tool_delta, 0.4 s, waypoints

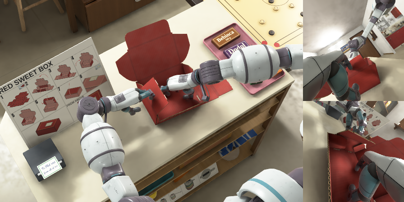R 122 1619 981, -2 100 10, -98 -4 21, 34, tips 23 21 138, 23 96 141, 8 54 93. L -12 1550 904, 58 76 30, -68 65 -34, 35, tips 24 -20 139, 23 -96 141, 8 -54 93. Base. Camera 1627, 1 86 51, 100 -1 0

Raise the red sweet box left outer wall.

R501497519504500500504t500499501i500505503 L497502503500500500501t500500500i499499500m500500500 B500500500
